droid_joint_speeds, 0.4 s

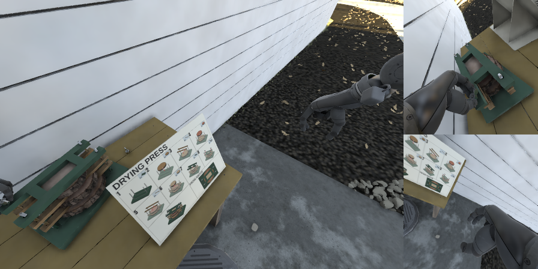R joints 86 79 -72 108 96 -79 -6, 398 -369 337, -17 -12 -98, 80 56 -21, 54, tips 15 12 124, 24 81 126, 6 81 126, -10 40 66, -21 39 60. L joints -40 62 53 87 99 -77 -59, 275 597 195, 1 0 -100, -85 52 0, 9, tips 14 -34 124, 24 -59 125, 6 -57 125, -10 -43 56, -22 -42 51. Torso joints 394. Base. Camera 69 -3 686, 68 -3 -73, -4 -100 0

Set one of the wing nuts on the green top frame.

[0.00, 0.00, 0.00, 0.00, 0.00, 0.00, 0.00, 0.44, 0.000, 0.000, 0.000, 0.000, 0.000, 0.000, 0.000, 0.000, 0.000, 0.000, 0.000, 0.000, 0.000, 0.000, 0.000, 0.00, 0.00, 0.02, 0.01, 0.00, -0.02, 0.01, 0.86, 0.007, 0.034, 0.008, 0.005, -0.029, 0.008, 0.000, -0.024, 0.008, 0.000, 0.000, 0.000, 0.000, 0.000, 0.000, 0.000, 0.000, 0.000, 0.000]
